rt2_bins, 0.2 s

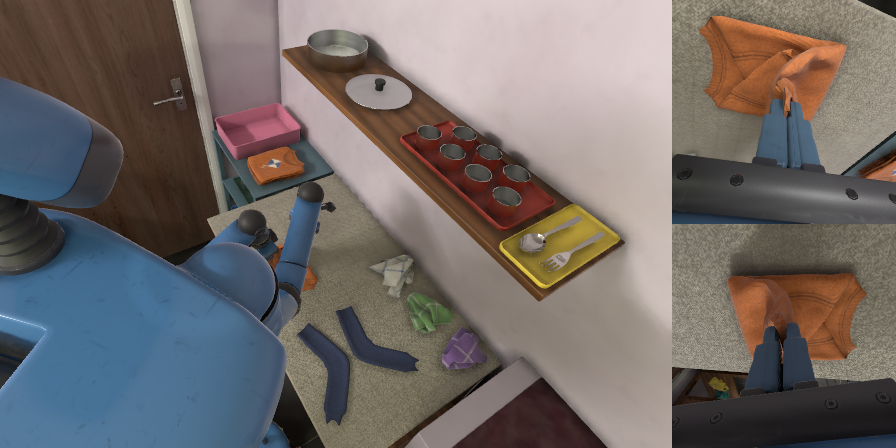R 613 -157 154, 4 15 -99, -58 -80 -14, 8. L 519 -79 153, 27 -4 -96, 58 80 13, 5. Base. Camera -162 -392 1147, 66 10 -75, 24 -97 7

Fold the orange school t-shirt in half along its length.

0 121 120 118 132 126 130 232 121 121 118 131 124 127 250 128 128 128
